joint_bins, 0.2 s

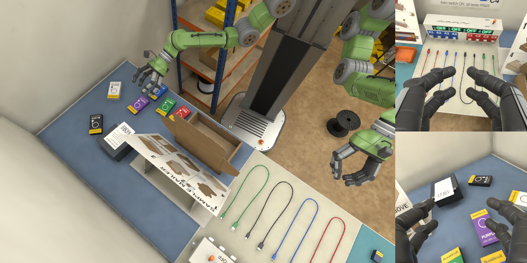R joints 46 -26 50 77 52 -55 81, 526 -497 963, 86 -24 -45, -40 -87 -29, 76, tips 18 -46 147, 18 46 146, -18 46 146, -18 -46 146. L joints 17 -24 80 80 52 -114 113, 572 284 1143, 69 -4 -72, -7 -100 0, 15, tips 18 16 147, 18 -16 146, -18 -16 147, -18 16 147. Torso joints 764. Base. Camera 909 -23 1763, -36 -18 -91, -49 87 2

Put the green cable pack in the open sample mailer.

129 125 134 128 133 84 113 155 128 128 128 128 128 128 128 128 128 128 128 128 128 128 128 128 128 128 128 31 128 128 128 128 128 128 128 128 128 128 128 128 128 128 128 128
